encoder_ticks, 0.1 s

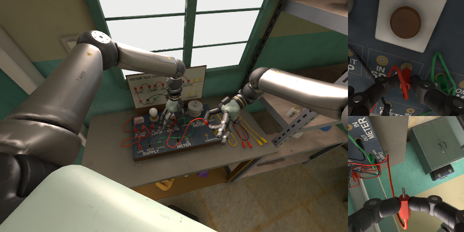R joints 94 11 -117 60 -61 79 -60, 492 27 215, -68 57 -46, -72 -61 33, 8, tips 0 -16 129, 23 95 135, 0 10 131, -23 95 135. L joints 99 26 -126 78 -62 26 -80, 567 201 75, -18 -10 -98, 73 -68 -7, 5, tips 0 12 144, 23 -78 145, 0 -11 146, -23 -77 145. Torso joints 782. Base. Head 22 50. Camera 127 29 684, 59 24 -77, 38 -93 0
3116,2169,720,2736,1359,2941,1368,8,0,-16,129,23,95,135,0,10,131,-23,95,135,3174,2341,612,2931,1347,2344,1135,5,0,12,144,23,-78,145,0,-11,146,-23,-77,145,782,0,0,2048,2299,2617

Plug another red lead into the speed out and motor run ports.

3116,2166,715,2731,1362,2946,1367,0,0,-12,127,23,95,135,0,5,128,-23,95,136,3149,2342,630,2916,1337,2328,1121,0,0,-15,129,23,-77,145,0,28,120,-23,-77,145,782,0,0,2048,2299,2617
